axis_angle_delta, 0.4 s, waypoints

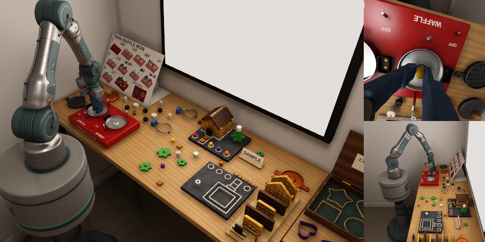R 407 288 68, 0 6 -100, -3 100 6, 20. Base. Camera -216 -1058 1139, 52 57 -63, 74 -67 0

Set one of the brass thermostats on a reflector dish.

position: 0.0 0.0 0.3; rotation: -0.60 0.79 0.14 0.1; gripper: 3.3
base: 0.0 0.0 0.0
